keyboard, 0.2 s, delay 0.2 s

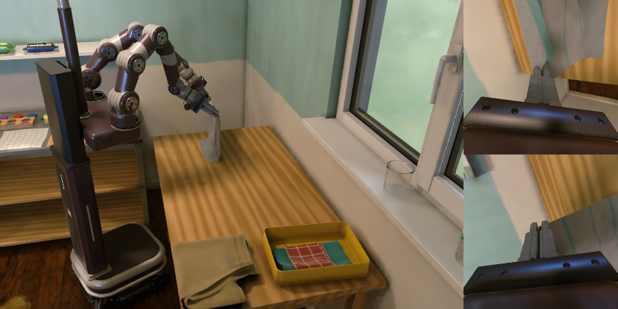R -70 798 1838, 82 56 -9, -56 83 4, 6. L -117 820 2072, 60 80 -1, -78 59 18, 3. Base. Camera 1074, 1 49 87, 100 -1 0

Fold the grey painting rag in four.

L> z2
